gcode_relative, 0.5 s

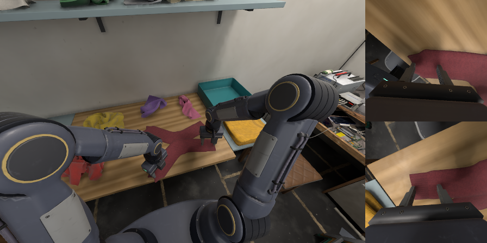R 408 -275 801, 0 0 -100, 27 96 0, 56. L 334 16 801, 0 0 -100, 65 -76 0, 56. Base. Camera 49 -23 1423, 65 -19 -73, -28 -96 0

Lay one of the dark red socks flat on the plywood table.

T1 G91 G1 X-0.9 Y0.2 Z-5.3
T2 G91 G1 X-0.1 Y0.7 Z-4.5
